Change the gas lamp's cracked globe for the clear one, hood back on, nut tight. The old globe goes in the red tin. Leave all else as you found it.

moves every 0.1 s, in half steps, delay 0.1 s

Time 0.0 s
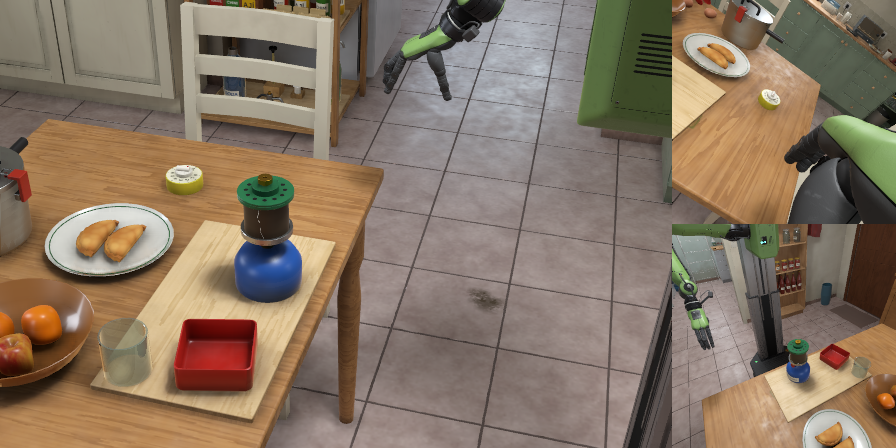C535 R543707664500600500404500528096t515488623i521606624m504606625r487607622e610600658

hold
R500494500
R500480500e500480500
R500464500e502466500
R500450498e506458501
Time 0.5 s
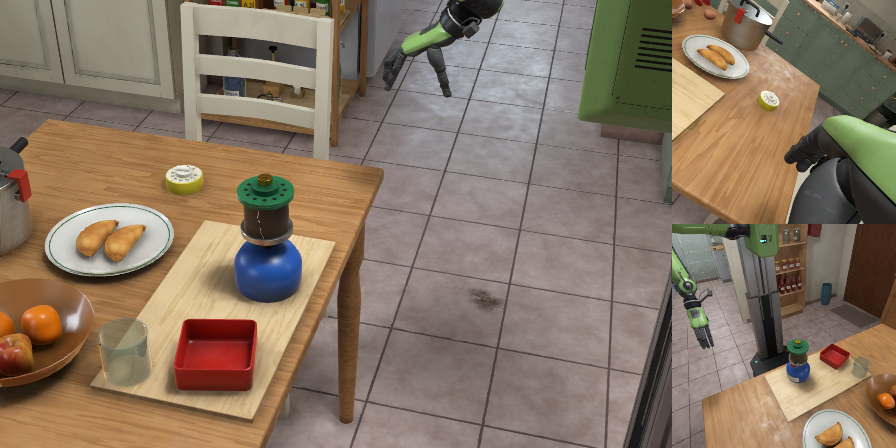C535 R543703664500600500404500527096t515488623i521606624m504606625r487607622e610596658

R500444498e508458500
R502446499e506456501
R504456499e498456500
R504470501e494464501
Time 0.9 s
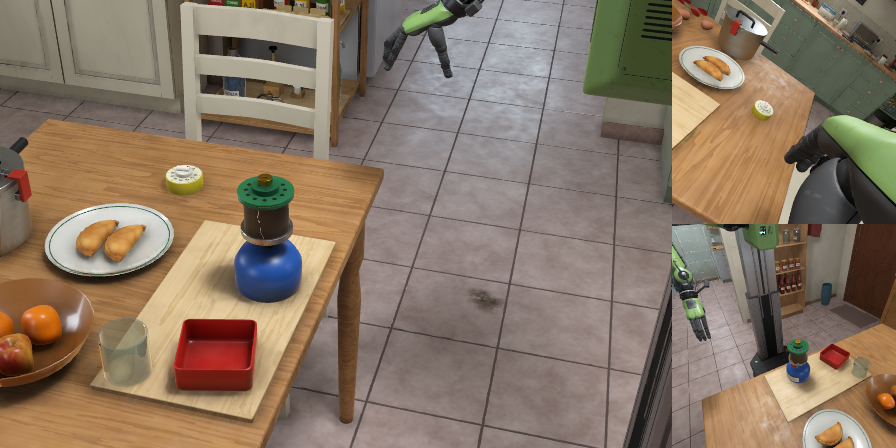C535 R543692664499600500404499527096t515488623i521606624m504606625r487607622e610586658

hold
hold
hold
hold
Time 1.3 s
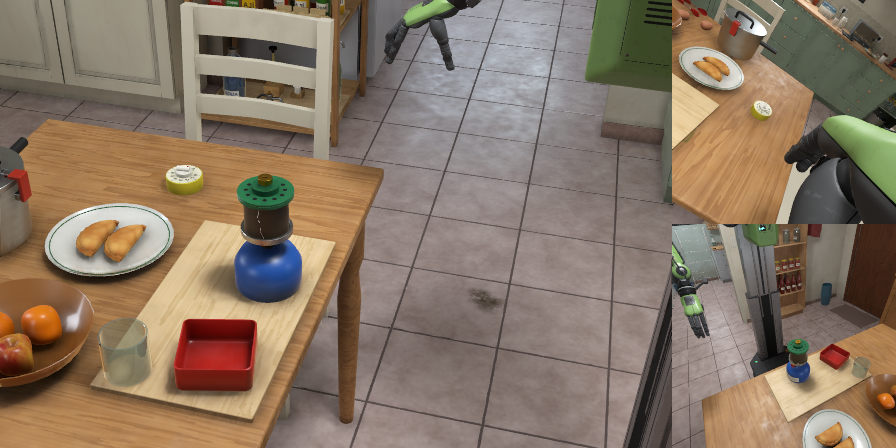C535 R543691664500600500404500528096t515488623i521606624m504606625r487607622e610584658

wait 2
Ri501500500r500495501
Rm501500500r500472499
Ri502500500m502500500r501440477
Rr502441452
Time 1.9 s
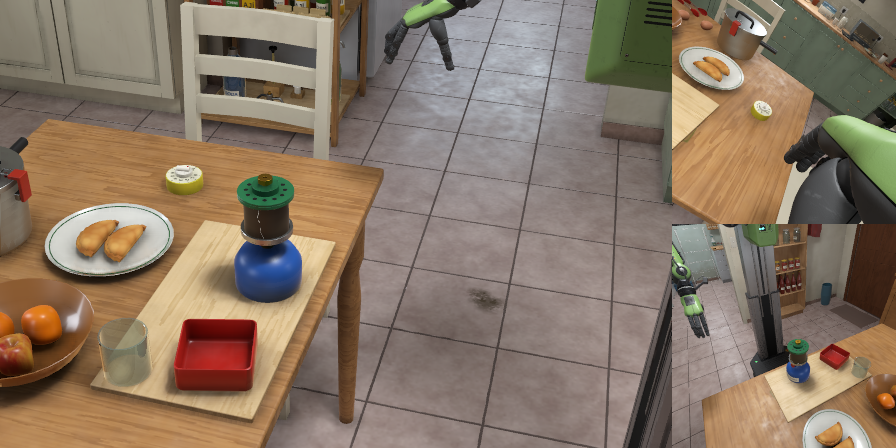C535 R543691664500600500404500528096t515488623i522605624m504606625r487588622e610584658

Rr505466451
Rr502492467
hold
Rr500500495
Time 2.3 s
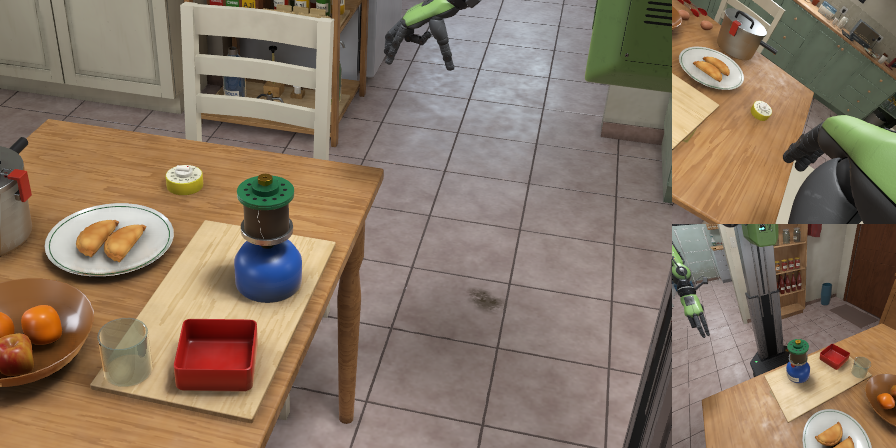C535 R543691664500600500404500528096t515488623i523606624m506606625r490540570e610584658

Rr500500498 B500500497
B500500486
B500500468
B500500451
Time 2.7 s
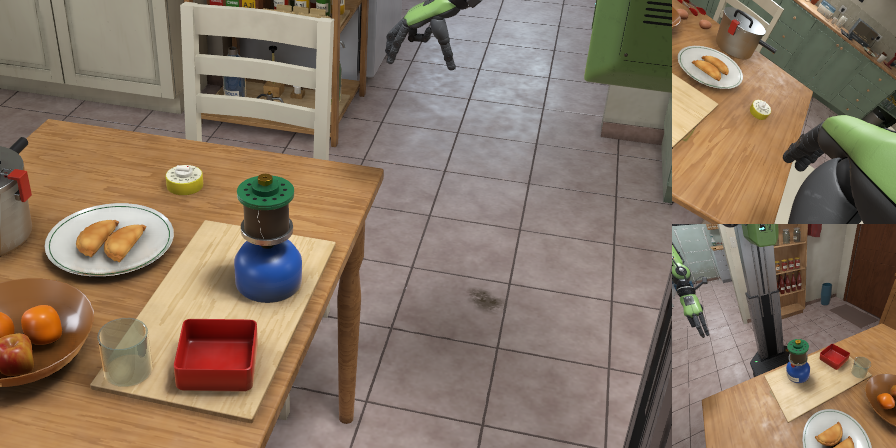C535 R546691666500600500405500530096t515488623i523606624m506606625r490540566e615584658

R506500501 B500500440
B500500436
B500500438
B500500446
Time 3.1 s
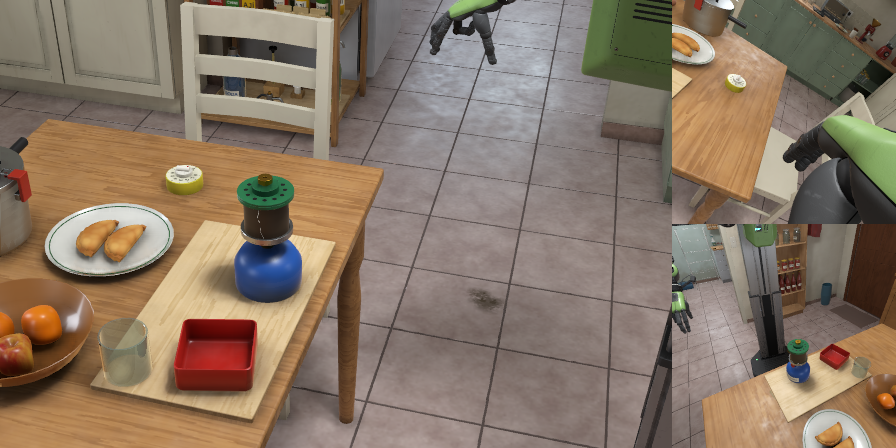C535 R572691677500600500411500546096t515488623i523606624m506606625r490540566e640584656

B500500461
B500500480
R496500499 B497500499
R494500499 B489500515
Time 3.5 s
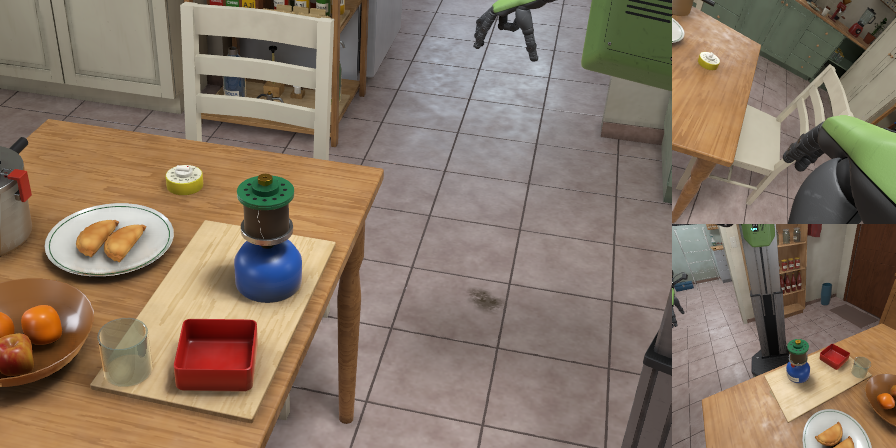C535 R587691680500600500416500555096t515488623i523606624m506606625r490540566e649584654

R497498497 B477499529
R501496494 B466499542
B456498553
R505494495 B449497562
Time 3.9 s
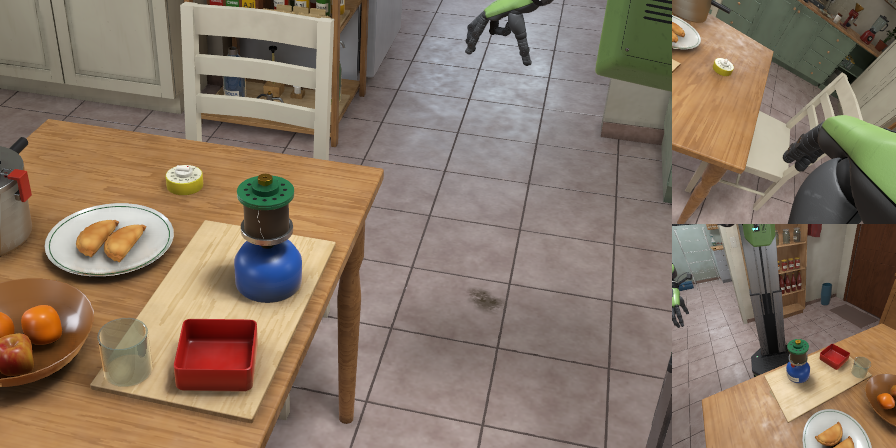C535 R581691671500600500412500547096t515488623i523606624m506606625r490540566e646584650

B443496570
R498500500 B440496572
B438496574
B439496574
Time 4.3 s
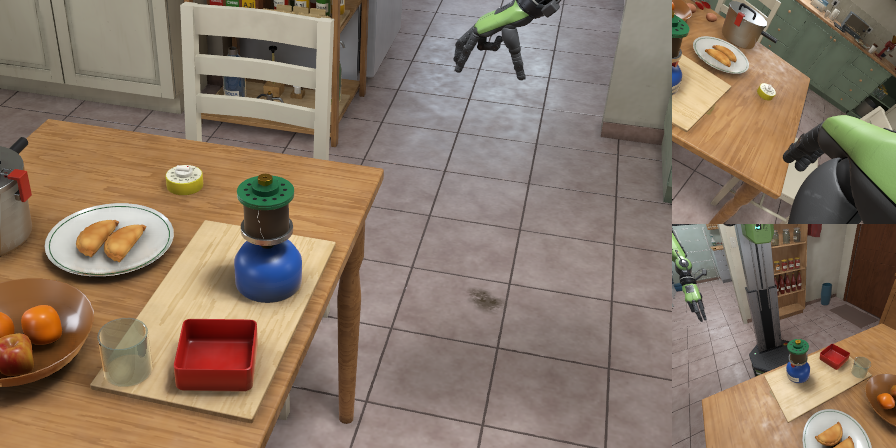C535 R574691649500600500404500527096t515488623i523606624m506606625r490540566e641583642

B442496571
B447496564
B454497555
R497502503 B464498543
